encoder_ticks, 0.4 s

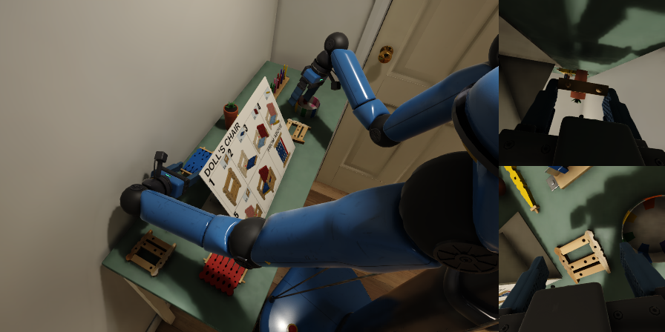R joints 23 18 99 20 -110 -9, 539 -329 118, 22 27 -94, -7 -96 -29, 94. L joints 15 28 54 61 -88 82, 621 157 65, 20 -85 -48, 97 23 0, 59. Torso joints 749. Base. Camera 164 466 784, 36 -50 -79, -76 -65 6
2307,2248,3175,2280,801,1948,94,2217,2371,2661,2746,1047,2986,59,749,0,0,2048

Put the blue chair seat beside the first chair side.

2307,2248,3174,2280,801,1948,94,2249,2332,2925,2751,902,3058,49,749,0,0,2048
